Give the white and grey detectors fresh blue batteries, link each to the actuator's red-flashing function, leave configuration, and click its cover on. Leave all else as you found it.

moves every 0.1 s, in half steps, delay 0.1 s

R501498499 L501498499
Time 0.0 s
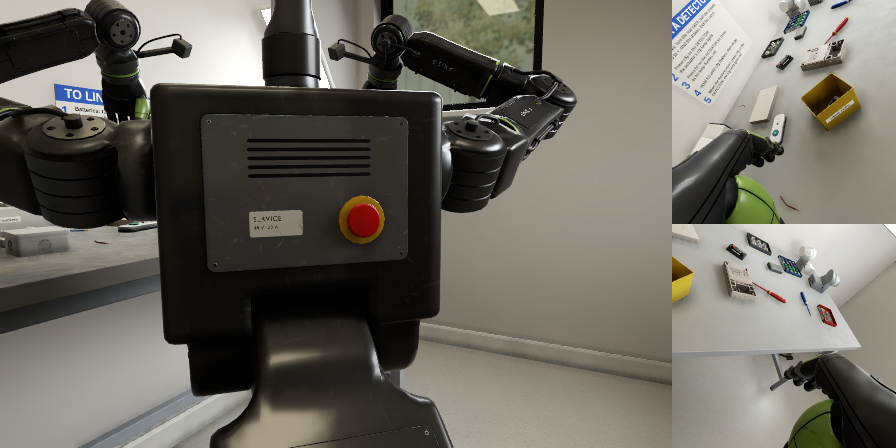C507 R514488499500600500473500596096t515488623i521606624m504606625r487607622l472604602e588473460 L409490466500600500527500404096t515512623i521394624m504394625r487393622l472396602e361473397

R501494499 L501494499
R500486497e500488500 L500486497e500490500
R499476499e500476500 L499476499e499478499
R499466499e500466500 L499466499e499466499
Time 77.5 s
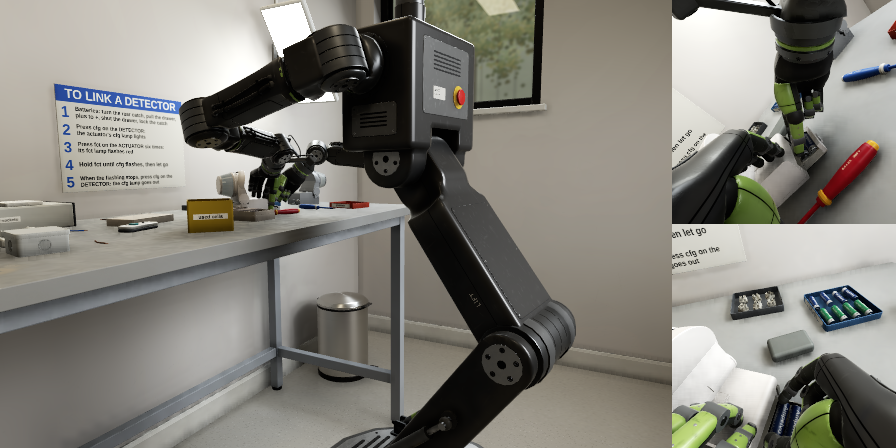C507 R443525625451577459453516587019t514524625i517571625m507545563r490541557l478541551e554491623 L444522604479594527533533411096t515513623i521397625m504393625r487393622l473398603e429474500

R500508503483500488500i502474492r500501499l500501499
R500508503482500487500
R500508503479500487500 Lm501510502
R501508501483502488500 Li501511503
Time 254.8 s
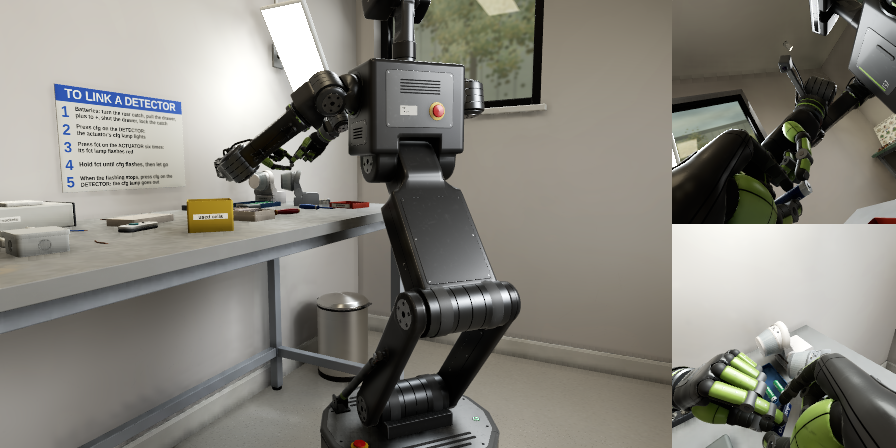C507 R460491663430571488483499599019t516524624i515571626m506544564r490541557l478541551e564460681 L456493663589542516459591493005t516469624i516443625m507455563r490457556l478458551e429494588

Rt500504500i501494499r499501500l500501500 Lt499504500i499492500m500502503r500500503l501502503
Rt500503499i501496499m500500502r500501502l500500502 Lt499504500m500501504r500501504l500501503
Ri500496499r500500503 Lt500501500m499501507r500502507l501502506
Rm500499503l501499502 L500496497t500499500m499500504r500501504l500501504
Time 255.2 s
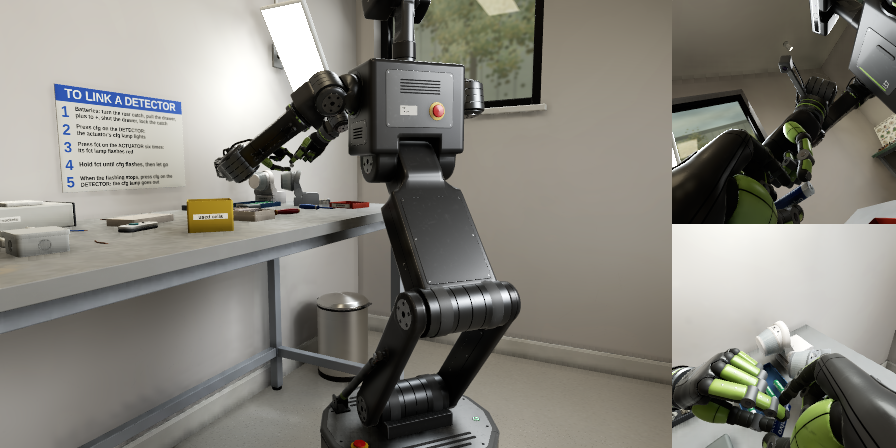C507 R460491663431571488483500599020t515523624i516570625m506544564r490542557l478542552e564460681 L456493663589542516459591493013t515473624i515435625m507456566r490458559l478459554e429494588

Rl501499502 L480488494499500501500r500499503
L461478491497496506500m500500502r500500502l500500502
L458474491488486520500r500500502l501500502
R507498499 L465476492478478535500m500500502
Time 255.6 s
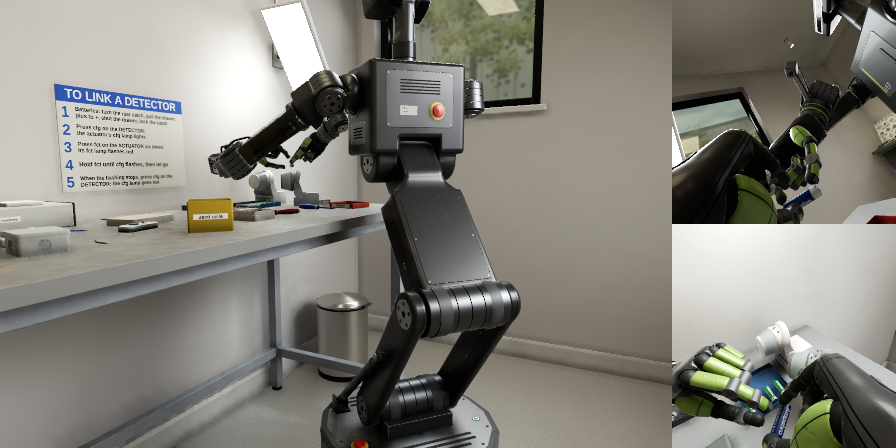C507 R460491663430571488483500599020t515522624i515570625m506544567r490542559l479540554e564460681 L449490662585549518453587486012t515472624i515434625m506457571r490459564l478461558e426490586

R524498502 L473480495475474543500m500500502r500501501l501500501
R542502512 L482482498474470548500m500500502r500501501
R555514531 L487484501472468549500m500500502e469436450
R561528549500502500500e569512520 L487486501469468549500m500500502r500500501
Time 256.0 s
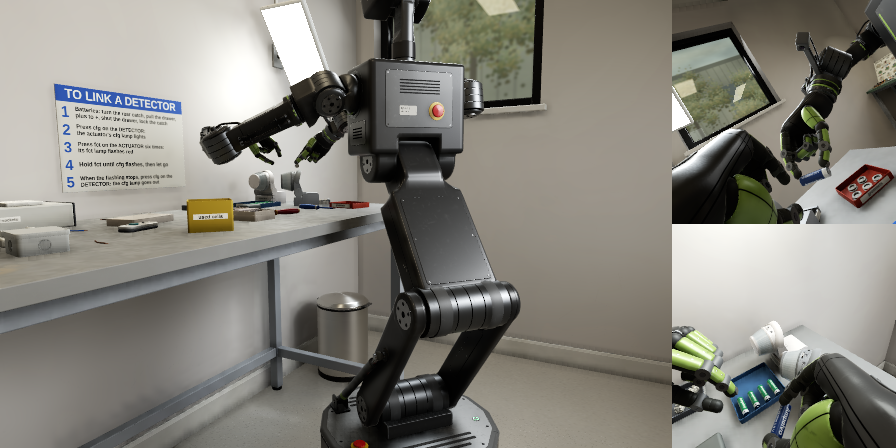C507 R465492665430571488483499599020t515522624i515570625m506544567r490542559l479540554e568461682 L443488662562575521434565462012t515472624i515434625m506457573r490460565l479461559e420481577

R569542567500504500500e584516519 L484486501471468547500
R575552578500504500500e594518515 L483488502474468548500
R577556584500504500500e599522508 L482488501476466542500
R579556582500504500500e595520501 L482488501481464535500
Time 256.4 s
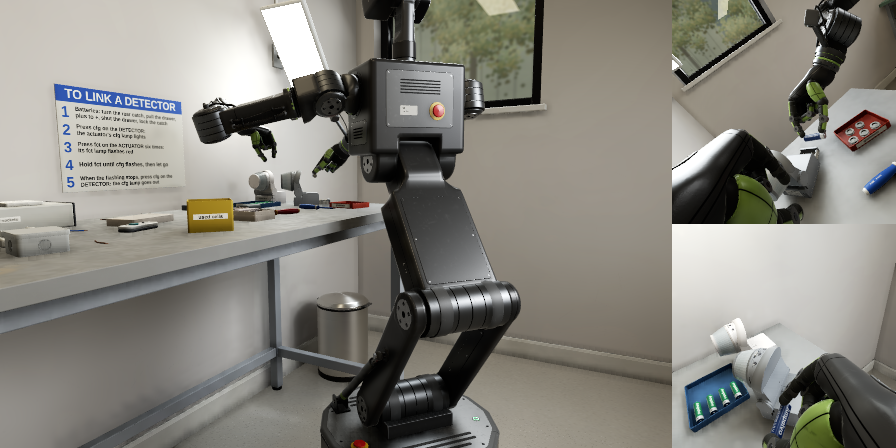C507 R481502680430571490486500599020t515522624i515570625m506544567r490542559l479540554e587464686 L438487662526596513430528435012t515472624i515434625m506457574r490459566l479461559e415468571

R576552579500504500500e586516495 L477488500488460525500
R572550575500504500500e577514490 L473490498497456517500
R558538561t500504500m500500501r500500501e557510490 L468490498508450509500
R539524540500502500500e535504494 L466490496517448500500
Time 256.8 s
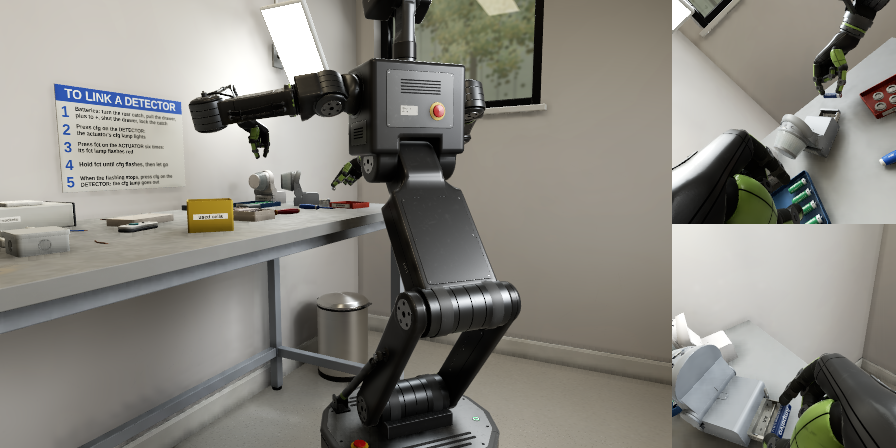C507 R497514698430571492488500599020t515522624i515570625m506544567r490542559l479540554e607468685 L431485663505599512451513414012t515472624i515434625m506457574r490459566l479461559e414462566

R521512519 L465488495523446495500
L463488496528446492500
L469490497527452493500
L479492498521462493500
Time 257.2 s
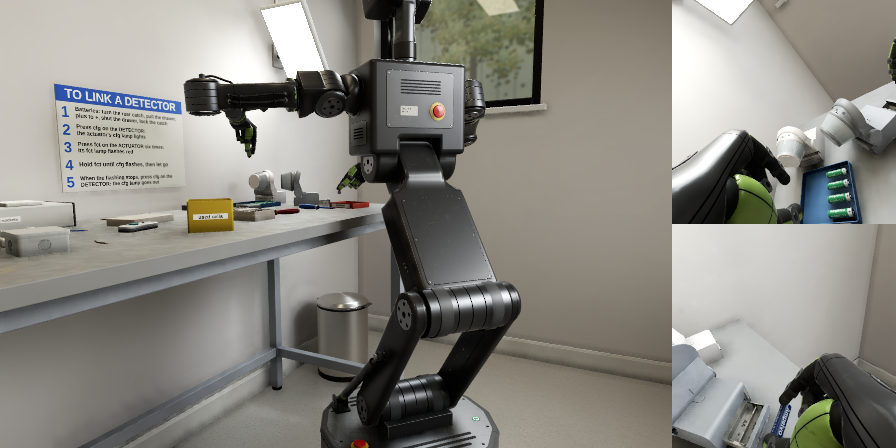C507 R500517701430571492489500599020t515522624i515570625m506544567r490542560l479540555e612469684 L422483663501595531490530405012t515472624i515434625m506457574r490459566l479461559e416453551

L492494500513480496500
L500496500504494499500
L501498499
R501498499
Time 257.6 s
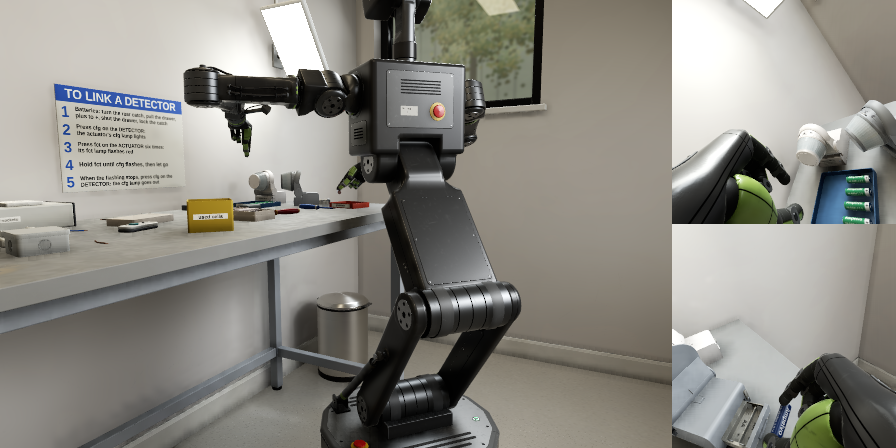C507 R500517702430571492489500599020t515522624i515570625m506544567r490542560l479540555e612469684 L420482663499593538503538407012t515472624i515434625m506457574r490459566l479461559e417448546

hold
hold
R476504498t500506499i501494499r500500499
R451510498m500501499l500500499
R435514496t500507499m500501498r500500498
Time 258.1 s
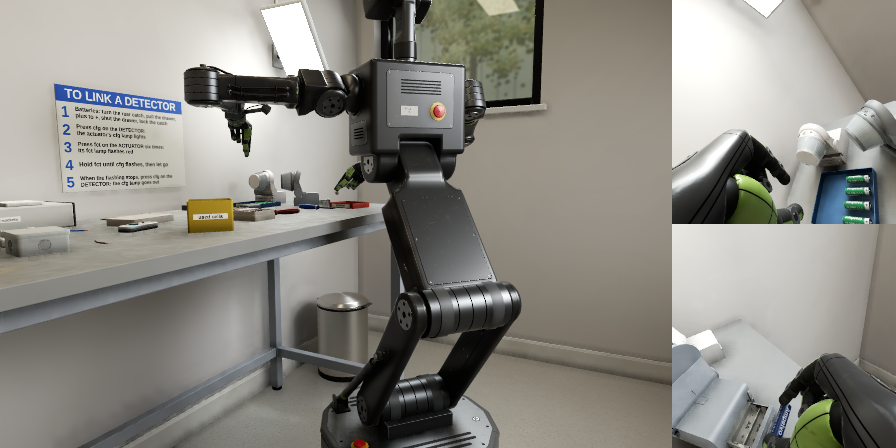C507 R496518701430571492489500599020t515522624i515570625m506544567r490542560l479540554e609470684 L420482663498593538503538407012t515472624i515434625m506457574r490459566l479461559e417448546

R435514496500498500500l500501498e435510501
R453514495m500500498r500501498e449508499
R477514497e472510497
R494516497
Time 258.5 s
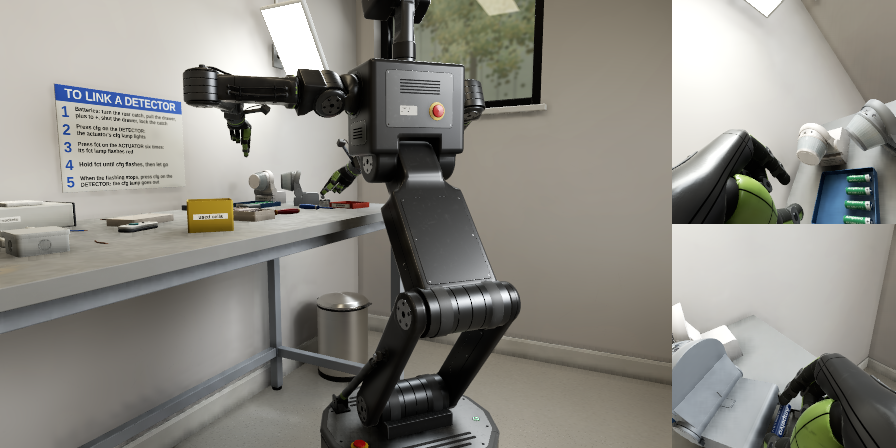C507 R484522701430571491488500599020t515523625i515570625m506544565r490542558l478541552e596472685 L419482663499593538503538407012t515472624i515434625m506457574r490459566l479461559e417448546

R501514499
R503512500
R504516499i500493498
R504516499i500493499
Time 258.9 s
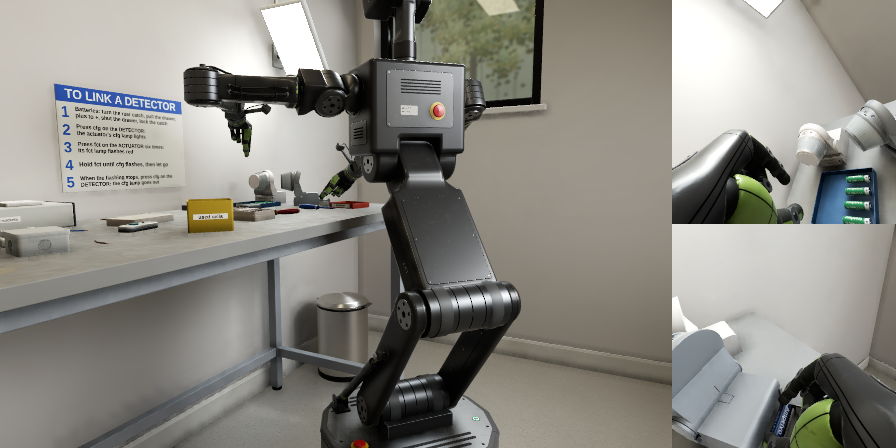C507 R484525701430571491488500599020t515523625i515571625m506544565r490542558l478541552e595476683 L420482663499593538503538407012t515472624i515434625m506457574r490459566l479461559e417448546

R504512499
R504512499t500508498i501492498m500500499r500500499l500500499
Rt499510498i501490498
Rt499511497i501489497
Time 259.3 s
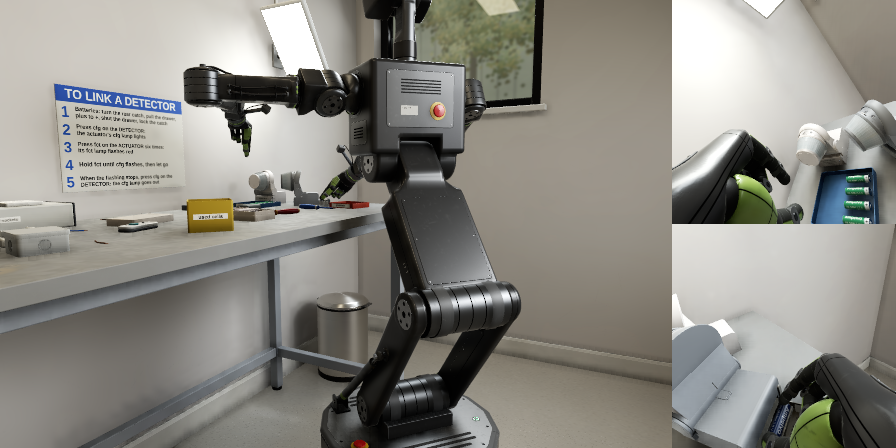C507 R484526701429570492488499599020t517523624i516570625m506544564r490542557l478541552e595476683 L420482663499593538503538407012t515472624i515434625m506457574r490459566l479461559e417448546

Rt499513497i501487497m500501499
Rt499515496i501486496r499501499
Ri501485496
hold
R503506497t499511498i501490498m500499502r500499502l501500501
R503502497t498502499i499499499m500498507r501496504l501498503
Rt498496500i499504500m500499507r500498508l501498507
R503500497t498495500i499505500m500499508r500499507
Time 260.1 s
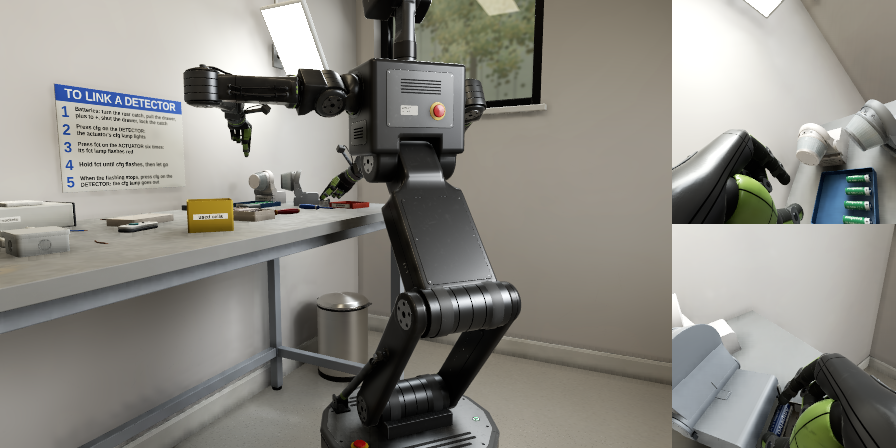C507 R484526701430571492488500599020t517523624i516570625m506544566r490541558l478541553e595476683 L420482663499593538503538407012t515472624i515434625m506457574r490459566l479461559e417448547

R504492496499502501500t498494501i499506501m500500506
R504482496t497493501i499507501r500500502l500500502
R503484497500502500500
R501490499t499499500i499500500r500500501e493488504
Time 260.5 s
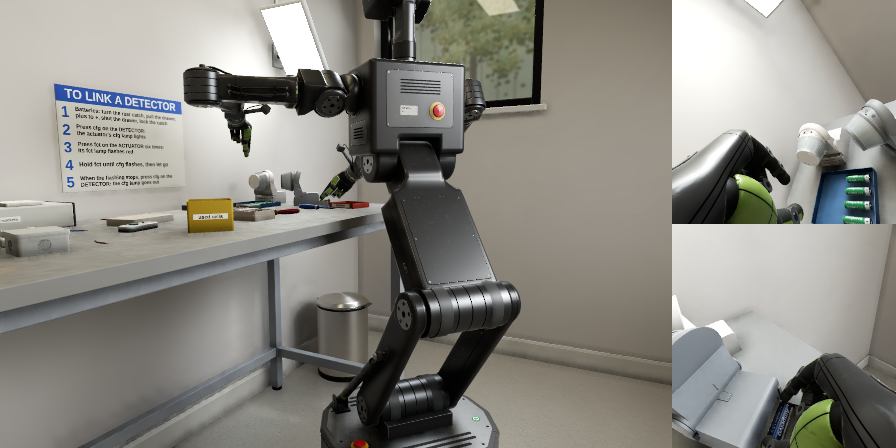C507 R484524701429570492489500599028t515517625i515577626m506543574r490540565l479539559e595476683 L420482663499593538503538407012t515472624i515434625m506457574r490459566l479461559e417448546

Rt500501500i500498500e494492503
Rt501508500i500494500
Rt501507500i501494500
Rt500506500i500493500
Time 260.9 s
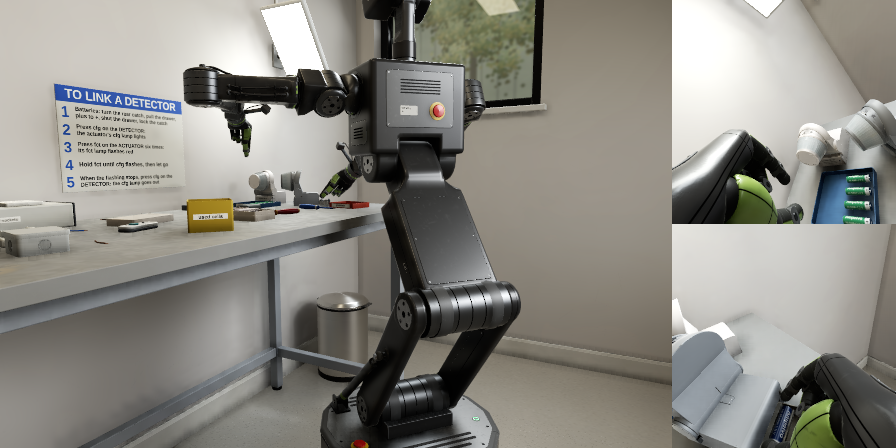C507 R484524700430571492489500599023t515521625i515574626m506543575r490540566l478539559e595475684 L420482663499593538503538407012t515472624i515434625m506457574r490459566l479461559e417448546

Ri500496500
Rt500506499i500494499m500500499
Rt500503500i500497500
Rt501506499i501493499r500500499
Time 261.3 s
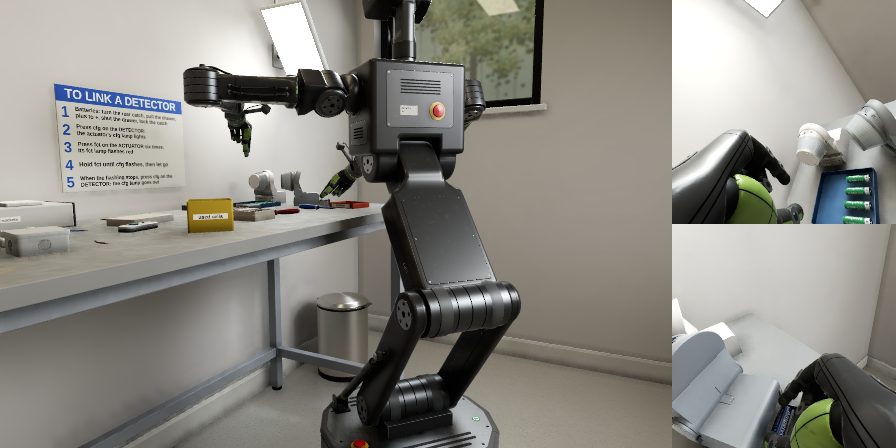C507 R484524700430571492489500599014t515527624i515567625m506543574r490540566l478539559e595475684 L420482663499593538503538407012t515472624i515434625m506457574r490459566l479461559e417448546

R503504500t500501500i500499500r500500501
R501510499t500499500i500501500m500500501r500500501
R503512497
R501510499
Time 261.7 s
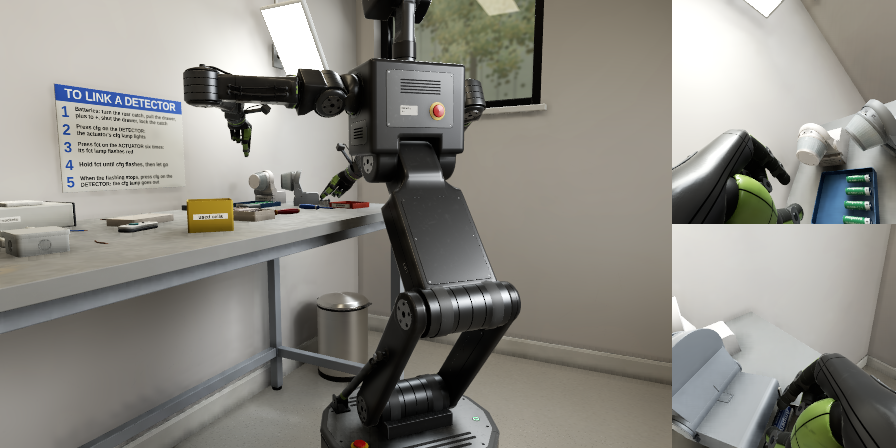C507 R484525700430571492489500599011t516529624i516565625m506543574r490540566l478539559e595476683 L420482663499593538503538407012t515472624i515434625m506457574r490459566l479461559e417448546

Ri499501500
Rt498498500
hold
Rt497498500
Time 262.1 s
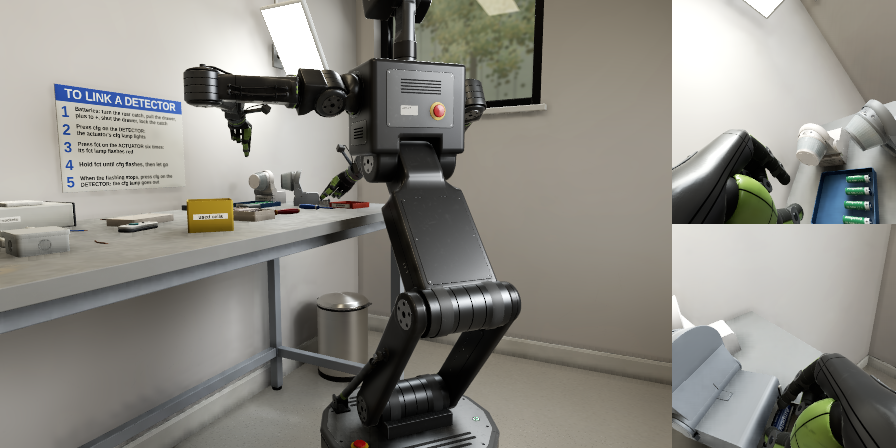C507 R484526701429570492489500599011t517528624i516565625m506543575r490540567l478539559e595476683 L420482663499593538503538407012t515472624i515434625m506457574r490459566l479461559e417448546

R504506499
hold
Ri499503501
R504502499t496498501 L504496496497498500500
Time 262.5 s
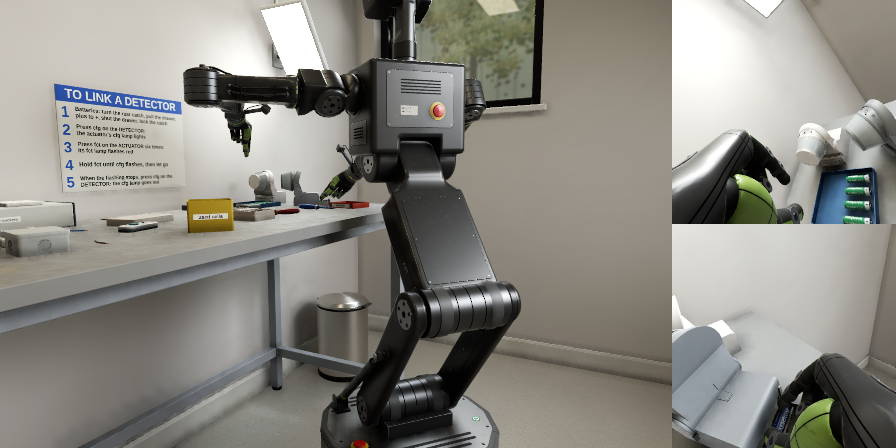C507 R484526701429570492489500599012t516528624i516565625m506543575r490540567l478539559e595476683 L420482663499593538503538407012t515472624i515434625m506457574r490459566l479461559e417448547

R510484499i498503501 L507488482490496498500
R514458500 L512480466482494498500
R516426502t499500500i500500499e512448516 L517476454476492498500
R518408499t502501499 L520474445472490497500
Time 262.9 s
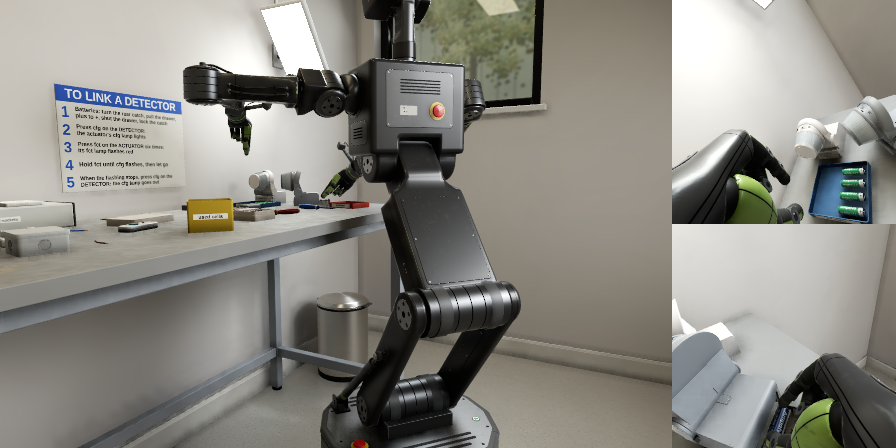C507 R485520701429570492489500599015t513526625i514568626m506543575r490540567l478539559e597471685 L421480658498596528507528404012t515472624i515434625m506457574r490459566l479461559e418446544

R524398499500498497500i500499499 L518472444472488497500
R533400499500498494500e529432511 L517474448472490497500
R558418500503494489500e549426505 L515478455475492497500
R585444499506490483500e574438496 L513482465479494498500
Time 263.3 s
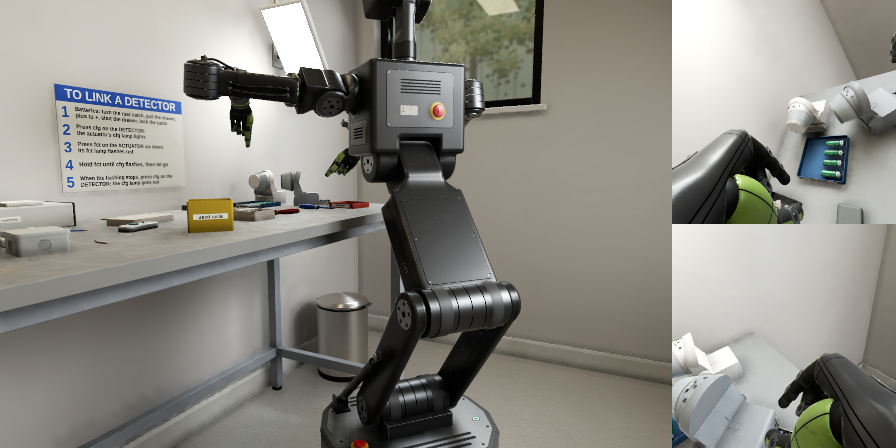C507 R492499701432573492488500599013t515527624i515567625m506543575r490540567l478539559e605456687 L424475645499600508515508402012t515472624i515434625m506457574r490459566l479461559e418444544

R602462499507490482500e585448488 L509488480487496498500
R605470499507490482500e590454478 L504494493
R606476498506488480500e590458469
R605476497505488479500
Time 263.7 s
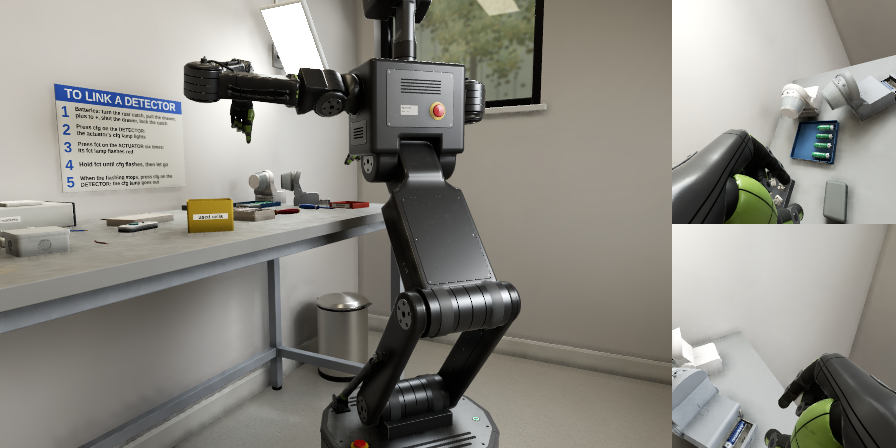C507 R511492701442581492482497598013t515527624i515567625m506543575r490540567l478539559e620448684 L425473641500600500518500402012t515472624i515434625m506457574r490459566l479461559e418445545

R606476498506488477500
R606474498508488479500
R606476498508490479500
R606478498506490480500e578488439
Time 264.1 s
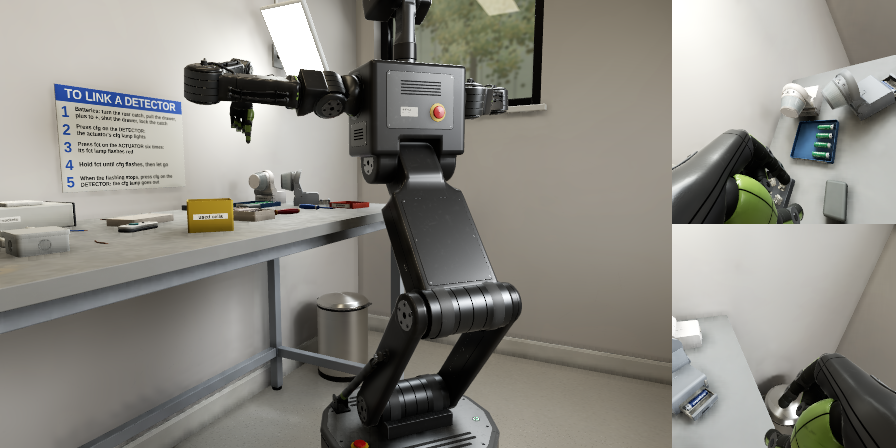C507 R537486700458590491472496596013t515527624i515567625m506543575r490540567l478539559e644441671 L425473641500600500518500402012t515472624i515434625m506457574r490459566l479461559e418446545

R606476498505488479500
R606476498506488477500
R605478497508488479500
R605476497508488479500
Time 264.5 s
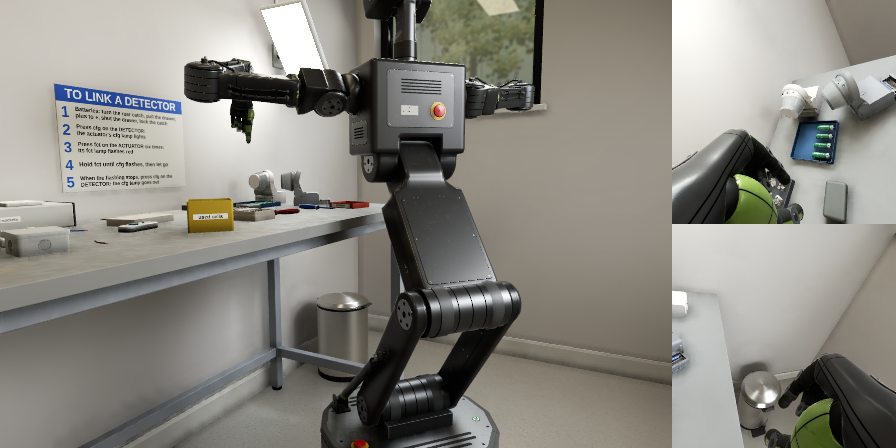C507 R561482699473596493463496593013t515527624i515567625m506543575r490540567l478539559e659442656 L425473641500600500518500402012t515472624i515434625m506457574r490459566l479461559e418445545

R605476497508490479500
R606476498506490477500 L501498499
R605476499506488477500
R599478499506488480500
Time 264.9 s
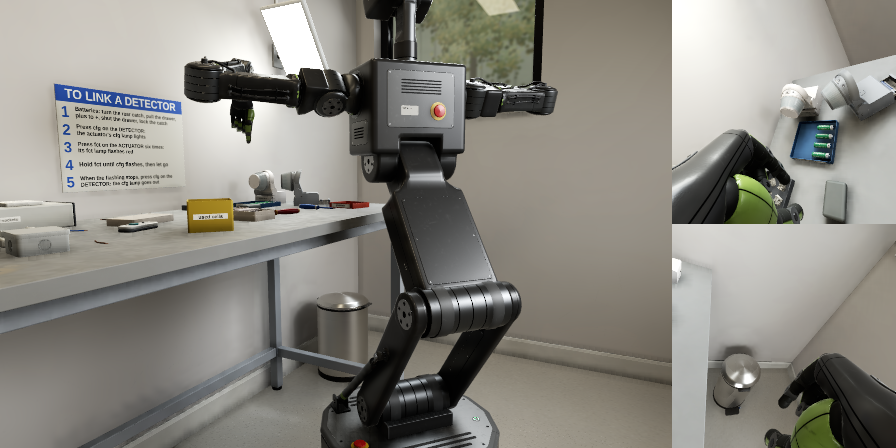C507 R582477698486599496456498590013t515527624i515567625m506543575r490540567l478539559e666446645 L425473641500600500518500402012t515472624i515434625m506457574r490459566l479461559e418445545

R581482497505492485500
R558486497505494487500
R530492499
R508498500
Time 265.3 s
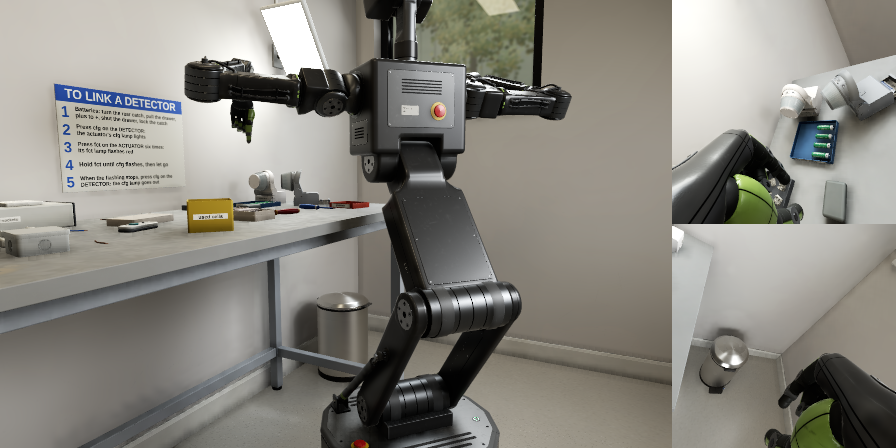C507 R601473698499600500450499587013t515527624i515567625m506543575r490540567l478539559e671451634 L425473641500600500518500402012t515472624i515434625m506457574r490459566l479461559e418445545

R500498500499500499500
hold
hold
R500500500
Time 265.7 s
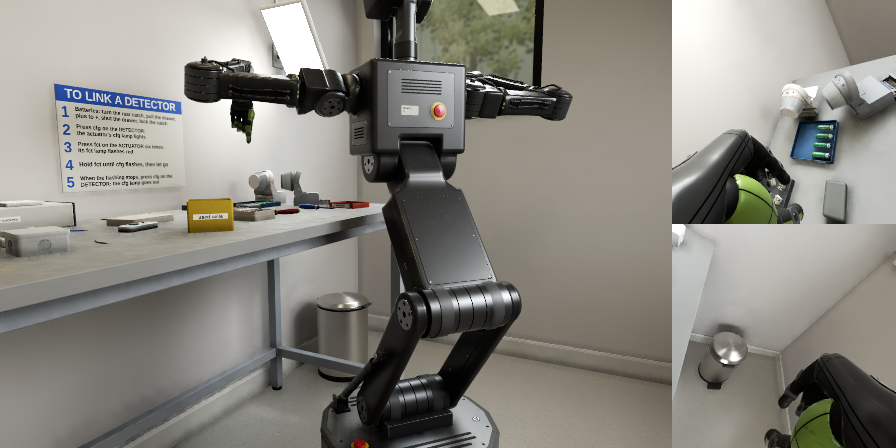C507 R601473698500600499450500586013t515527624i515567625m506543575r490540567l478539559e671450634 L425473641500600500518500402012t515472624i515434625m506457574r490459566l479461559e418445545

hold
L500500500
L499500501
hold
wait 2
